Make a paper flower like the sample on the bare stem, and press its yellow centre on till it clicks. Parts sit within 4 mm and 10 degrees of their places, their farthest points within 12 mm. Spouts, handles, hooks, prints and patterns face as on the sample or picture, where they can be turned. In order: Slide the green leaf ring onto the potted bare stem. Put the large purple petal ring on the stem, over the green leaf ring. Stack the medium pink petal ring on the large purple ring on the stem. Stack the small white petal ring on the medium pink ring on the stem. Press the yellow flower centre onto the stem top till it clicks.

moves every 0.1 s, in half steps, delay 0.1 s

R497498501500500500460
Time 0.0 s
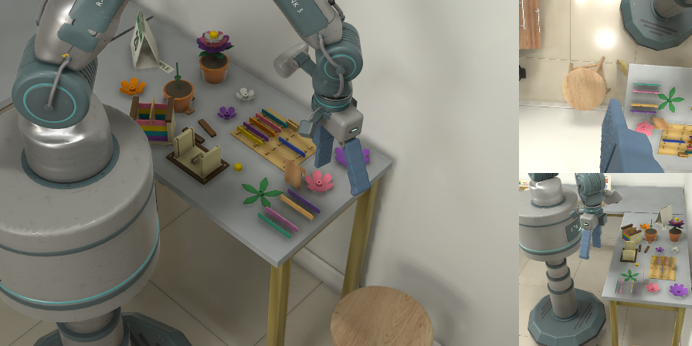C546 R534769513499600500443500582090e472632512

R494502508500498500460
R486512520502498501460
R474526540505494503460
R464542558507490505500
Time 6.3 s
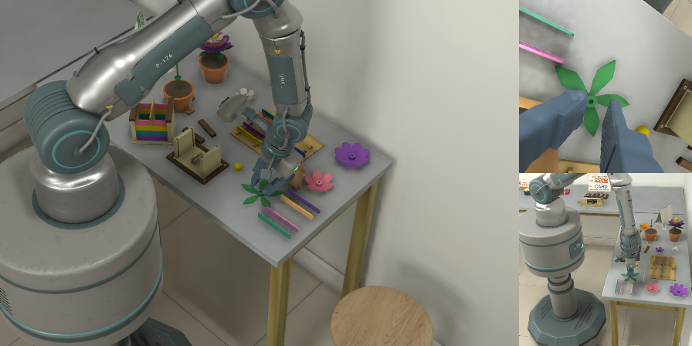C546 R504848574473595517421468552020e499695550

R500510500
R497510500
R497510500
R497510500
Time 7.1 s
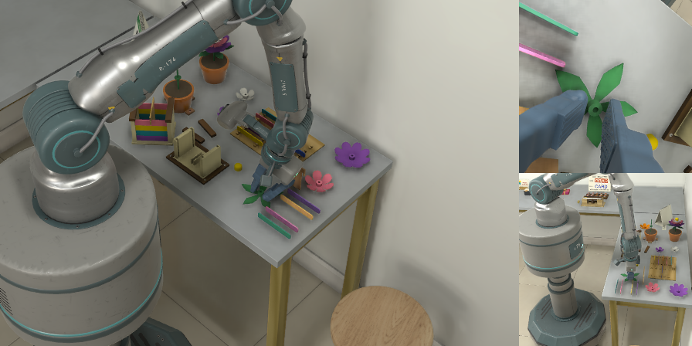C546 R505852574473595517421468552020e500698551

R497508500
R498510501
R500510500
R497496500
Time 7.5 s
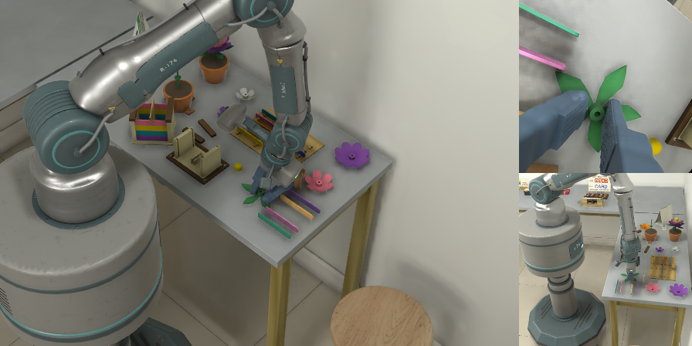C546 R505854574474595517421469552019e501700552

hold
hold
hold
hold
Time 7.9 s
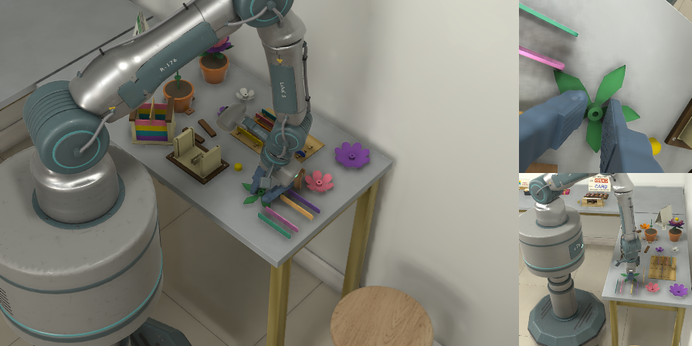C546 R504853574474595517421469552020e501700552

hold
R500500500
R500502500501500502496
hold
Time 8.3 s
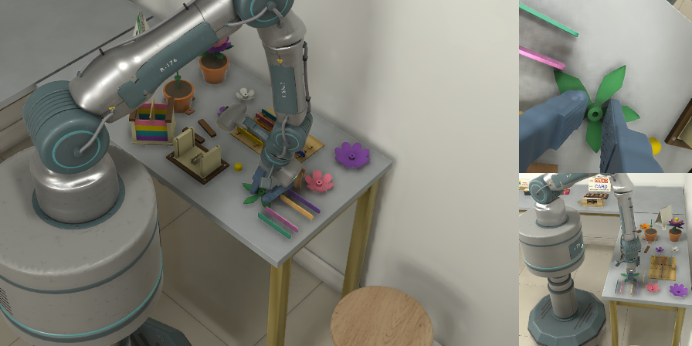C546 R505853574473595517421468552020e501700552

R497504500
R497504500
hold
hold
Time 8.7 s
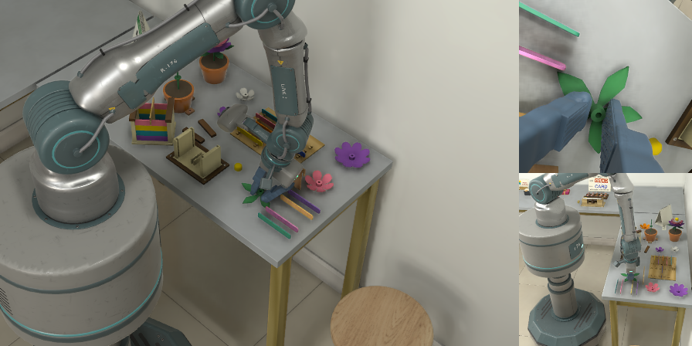C546 R505854574473595517421468552016e501700552

R497502500500500500495
hold
hold
hold
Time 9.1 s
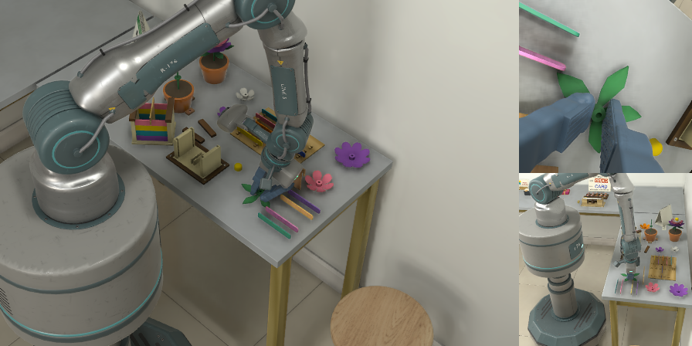C546 R505854574473595517421468552013e501701552

R497480500
R496458504501498499500
R485434519501494499500
R471422536500490500500
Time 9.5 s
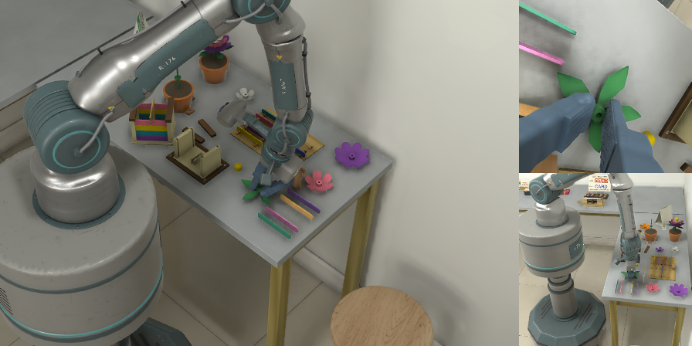C546 R504849574473595518420468551013e500697551

R459422557500486500500
R450430568500486500500
R442442576500484500500
R442448580501484502500
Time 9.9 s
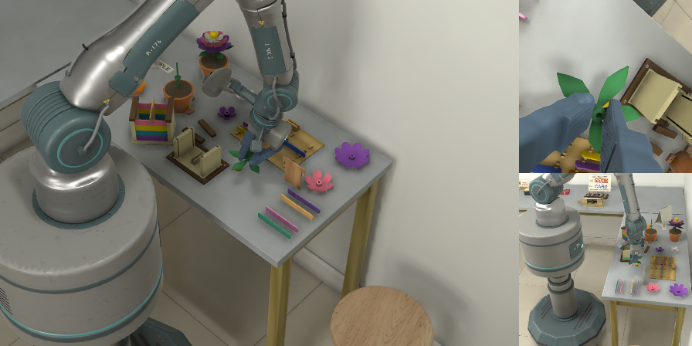C546 R496835586472595515416469544013e488685556

R441454583501484502500
R439456583501484502500
R437460584501482502500
R438462584501482502500
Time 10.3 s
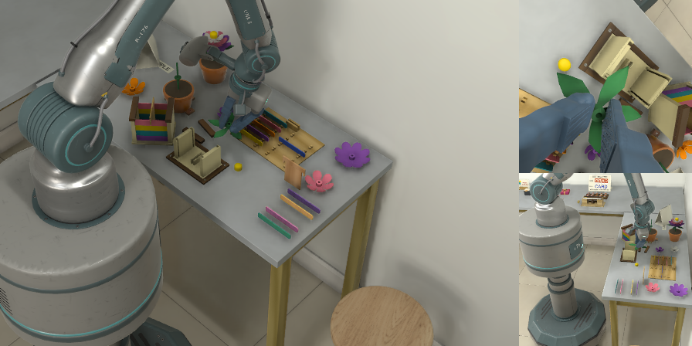C546 R482825605470595511411468532013e472678566

R439466585503484501500
R439468584503484501500
R438470586503484501500
R437472586501484502500
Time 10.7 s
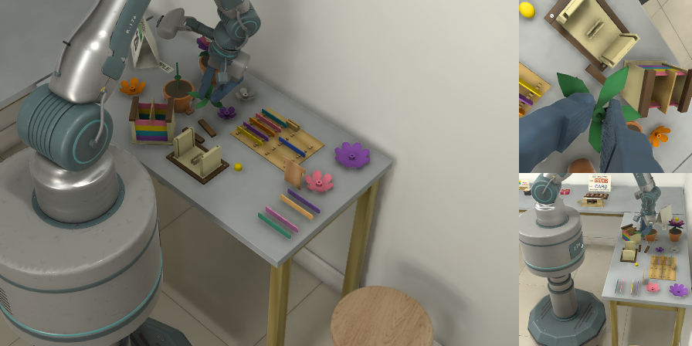C546 R470819622469595508408468522013e462677574

R438478587501486502500
R437480585503488501500
R440486579503490501500
R447490571503492501500
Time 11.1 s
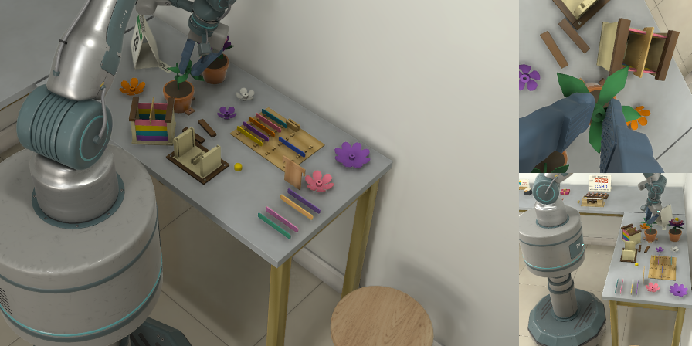C546 R457815639469595505406468513013e453680582

R463502552
R476508534
R489506513
hold
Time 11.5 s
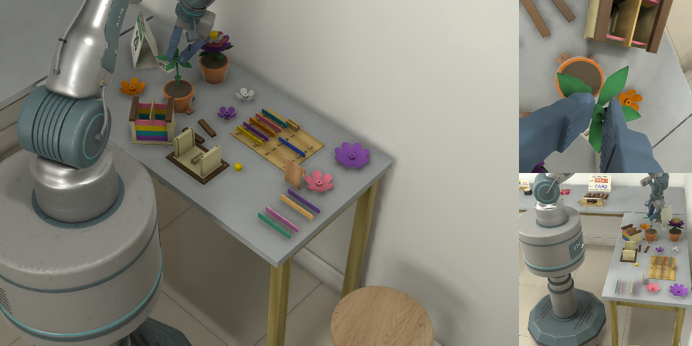C546 R452817648468595504406468511013e450684586

hold
hold
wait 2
R501496496
hold
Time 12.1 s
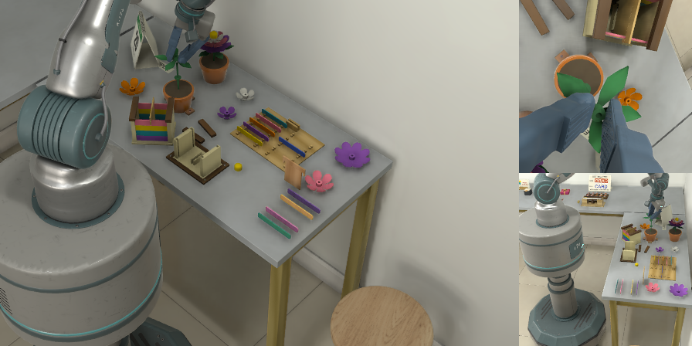C546 R452816648468595505406468512013e450683586

hold
hold
R499498498
R499500498498500501500
R502504499
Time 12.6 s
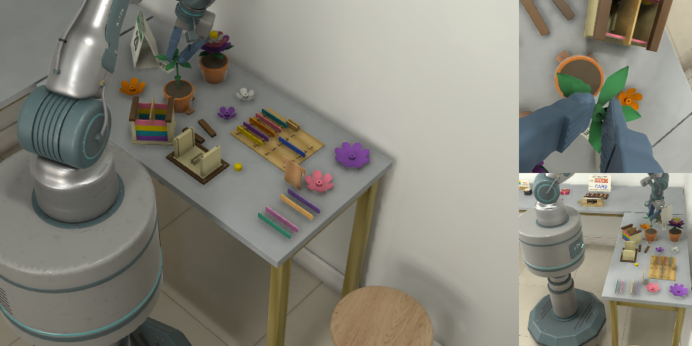C546 R452817648468595504406467512013e450684586

R502506499
R499508498
R499508498
R499508498
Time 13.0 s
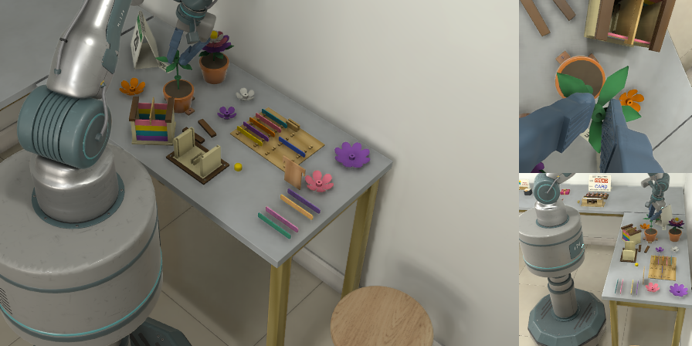C546 R452818648468595504406467512013e450685587

R499508498
R499508496
R499508496
R499508498
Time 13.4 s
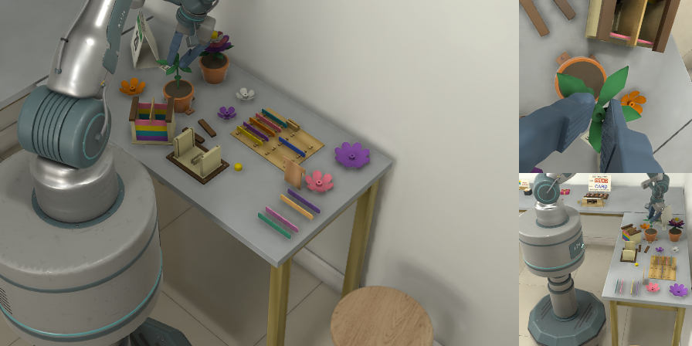C546 R452820648468595504406467512013e451686588

R499510498
R499510498
R499508498499500498500
R499508498499500496500
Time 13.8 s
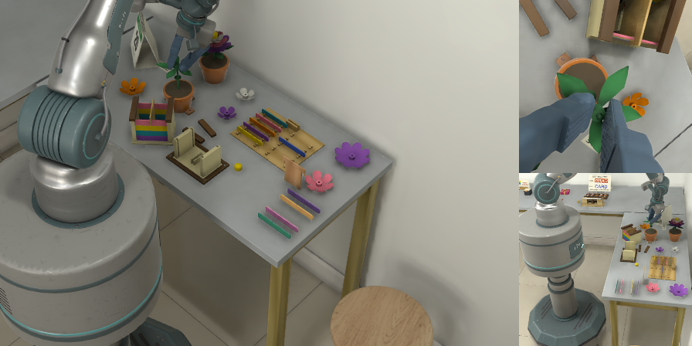C546 R452823648468595504406467512013e451688589

R499508498498500494500
R499508498500500494500
R499508498500500492500
R499508498499500490500
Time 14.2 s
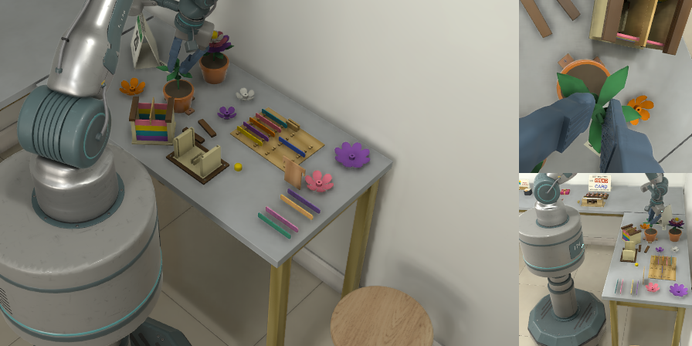C546 R452825648472596503405472512013e450689590

R499510496499500490500
R501508496500500492500
R499504496
hold
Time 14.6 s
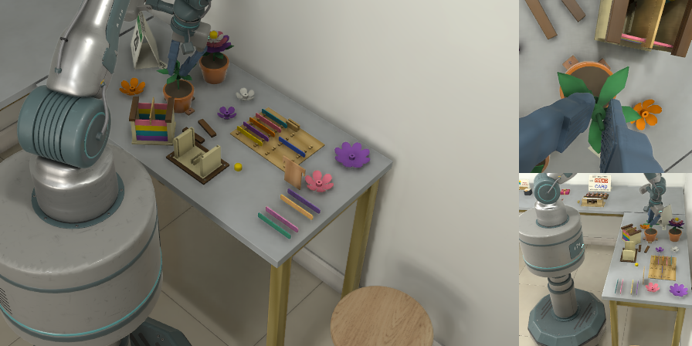C546 R452827648478597503403477512013e448689591

R500500498
hold
R500498498
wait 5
R500498498500500500505
R500498498500500502500
hold
hold
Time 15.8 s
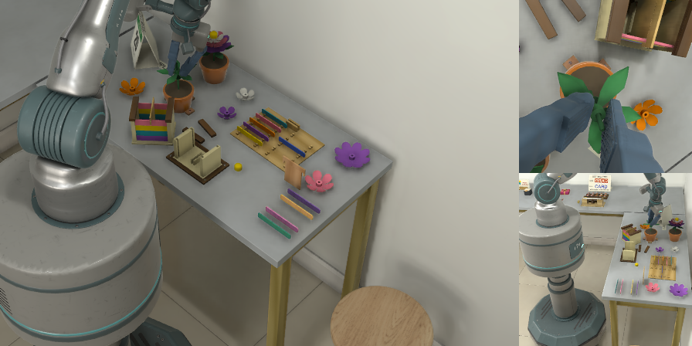C546 R452827648477597503404477512018e448689591

hold
hold
hold
hold
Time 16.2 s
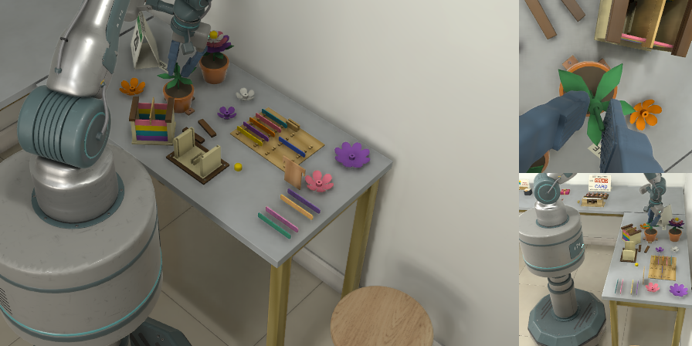C546 R452827648477597503404477512018e448689591

hold
R501478498
R501460496
R501444496
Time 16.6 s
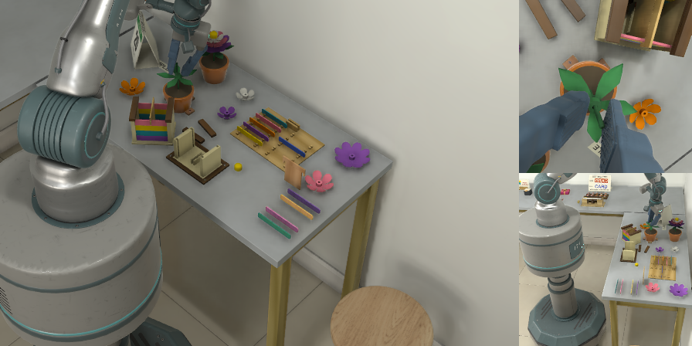C546 R453825648477597503404477512018e448688590

R505446495
R526462488500502500500
R552484475500506502500
R580502464500510502500
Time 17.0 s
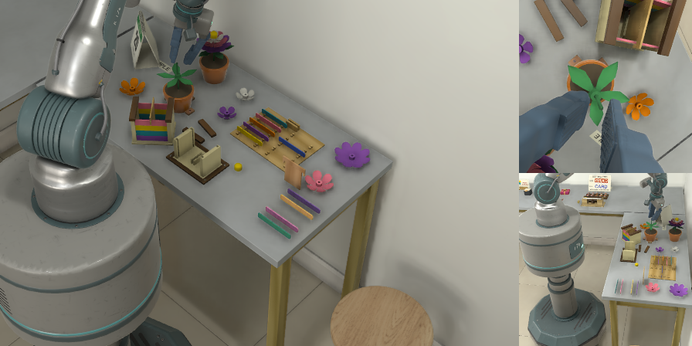C546 R456817646477597503404477513018e448682586

R597508459500512502500
R602512455502512501500
R601514455502512501500
R601516456503514501500
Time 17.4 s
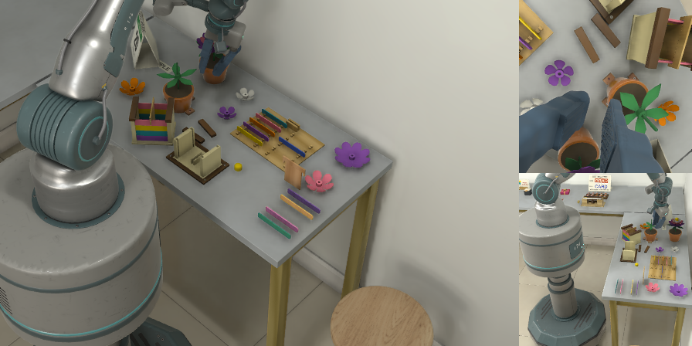C546 R477819638475597507406474521018e462684580

R603518457503514501500
R603518456503516501500
R601520455503516501500
R602520458503516501500
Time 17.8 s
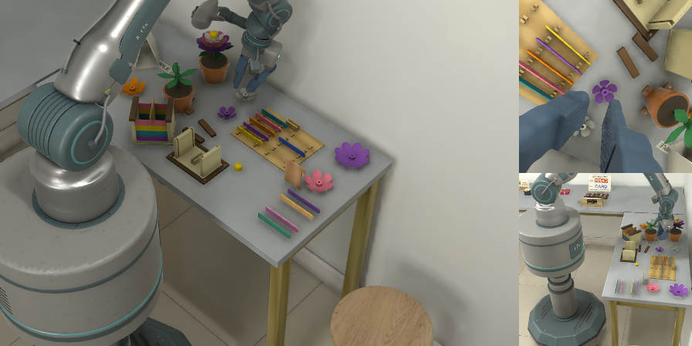C546 R496823630474596511409472530018e472687576

R601522456503516501500
R602522457503516501500
R599524456503514501500
R599526458503514501500
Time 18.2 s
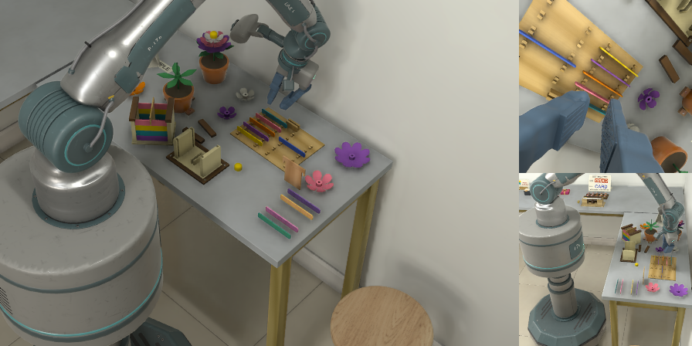C546 R519829621474595516413470540018e487696569

R600526458503516501500
R600528457503516500500
R599532459503514500500
R597536458503512500500
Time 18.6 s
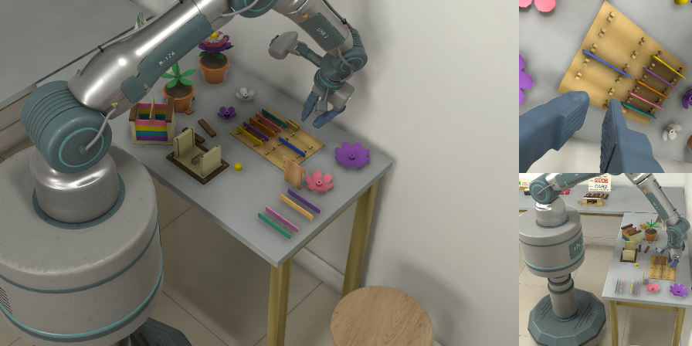C546 R539835613474594520419467548018e499707562

R594538460503512500500
R585542463
R572544469501506499500
R549542479
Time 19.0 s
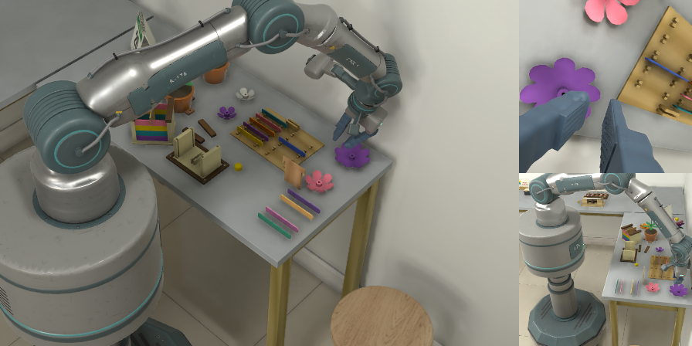C546 R555843606474594523422466552018e506718558

R526532489
R507516496
R500504500
hold
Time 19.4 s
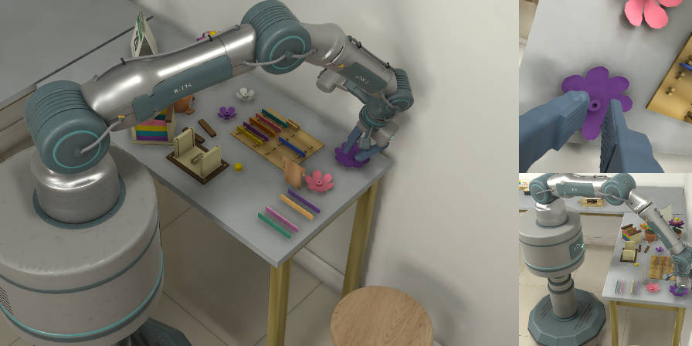C546 R561849604475594524422466553018e510728555

hold
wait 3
R496496501
hold
hold
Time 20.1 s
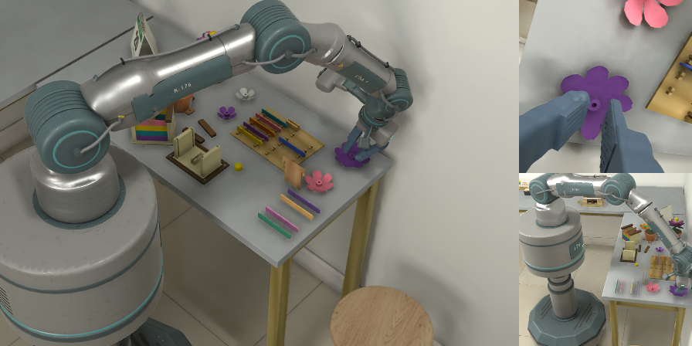C546 R560848604475594524422466553018e510728556

hold
R497506503
R497514506
R496520504
R497518500
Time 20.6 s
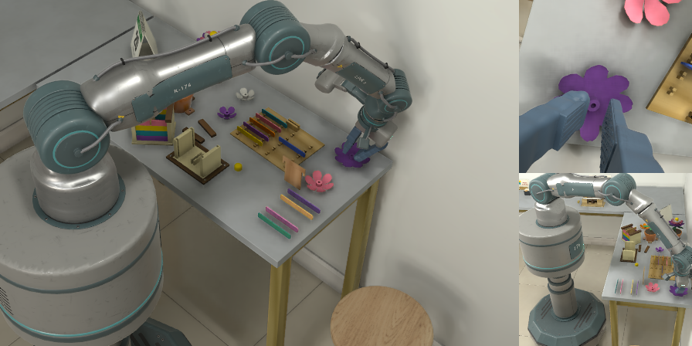C546 R560851605475594524422466553018e510730556

R499516499
R499512499
R499508499
R497506500
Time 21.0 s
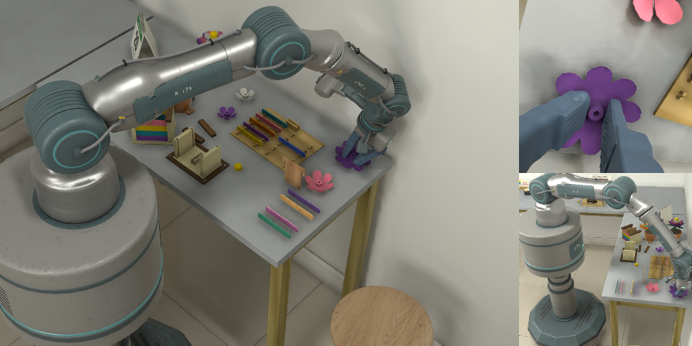C546 R560854605476594524422466553017e510732556

R497508500500500500497
hold
hold
R494506500
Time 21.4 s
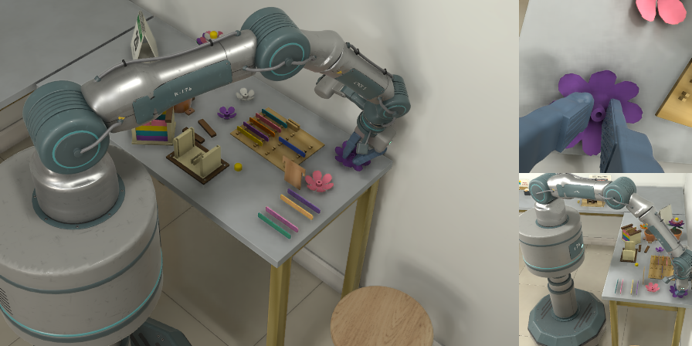C546 R561854605476594523422467553014e510733556

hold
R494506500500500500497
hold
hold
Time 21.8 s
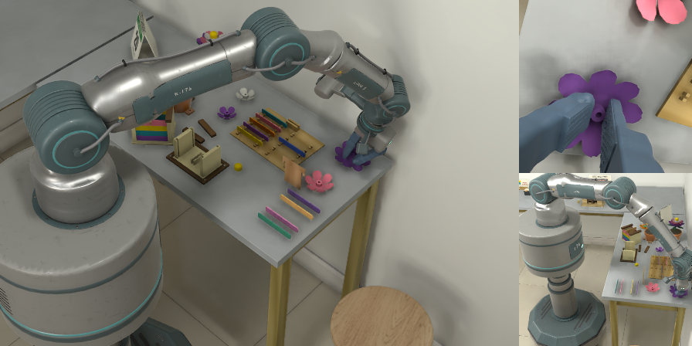C546 R561854605476594523422467553013e510733557

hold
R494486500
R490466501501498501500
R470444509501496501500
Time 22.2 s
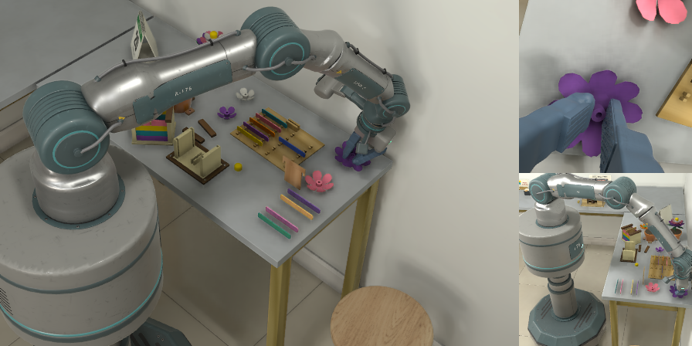C546 R560854605476594523422467553013e510732557

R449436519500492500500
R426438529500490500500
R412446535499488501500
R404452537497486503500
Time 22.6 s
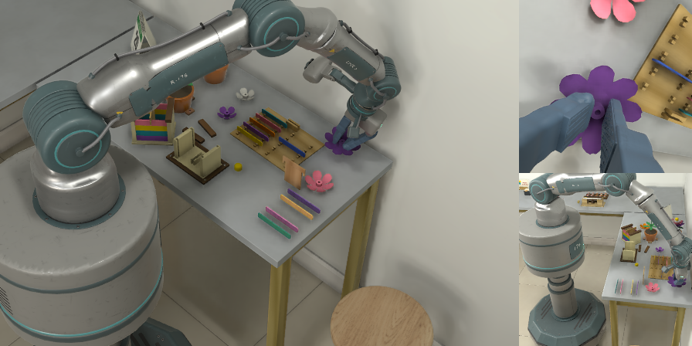C546 R549842610475594522419467549012e503714560

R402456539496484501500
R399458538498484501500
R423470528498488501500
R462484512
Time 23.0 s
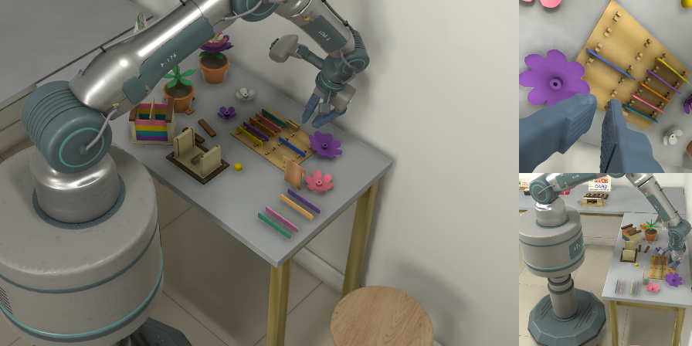C546 R532834616473595518415468542011e496705565

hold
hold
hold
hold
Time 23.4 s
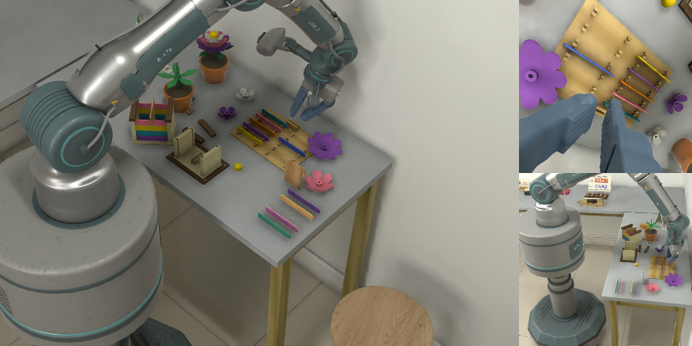C546 R528832618472594517414467540011e493702567

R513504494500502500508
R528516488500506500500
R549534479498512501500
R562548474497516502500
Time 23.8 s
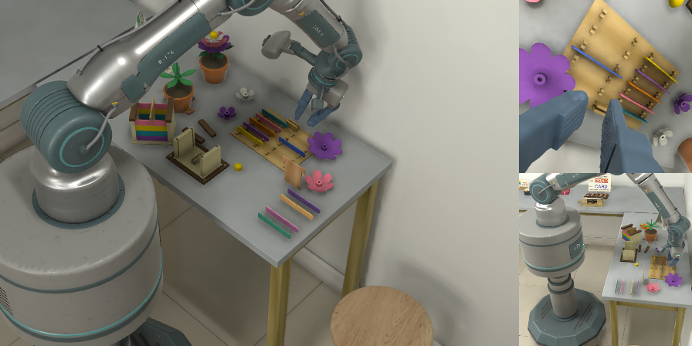C546 R533836616472594517416467543019e497707566

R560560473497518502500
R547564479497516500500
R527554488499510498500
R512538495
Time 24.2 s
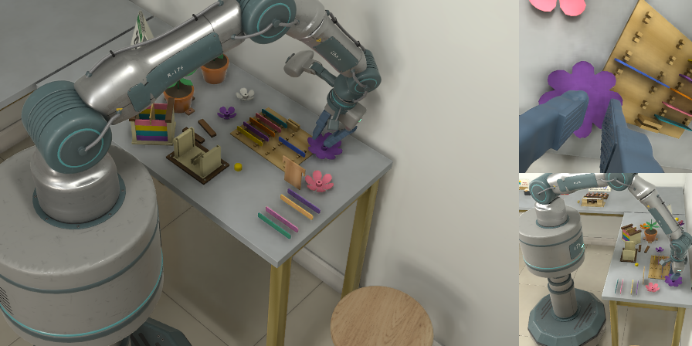C546 R543848612472594518421467552019e503720564

R501522499501502499500
R499514499
R501506499
R504502496
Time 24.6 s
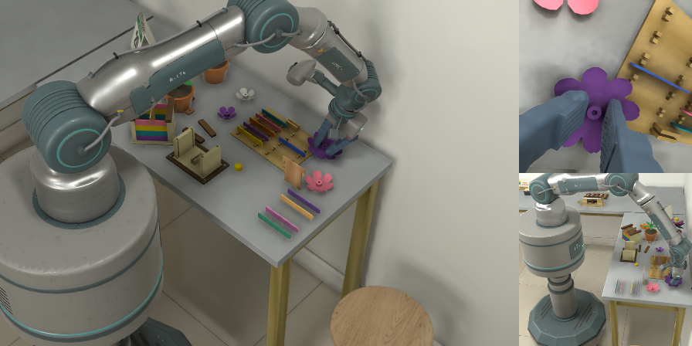C546 R543852612473594519422467553019e504723564

R507498493
R510498491
R512498489
R513498488
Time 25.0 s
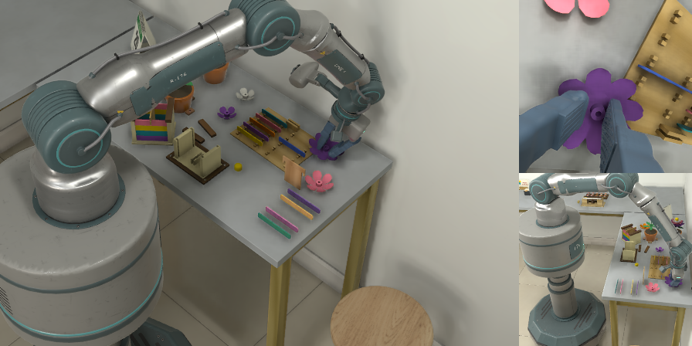C546 R546853610473594519422467553019e505724562

R515496489
R515496489
R512496489
R509498492
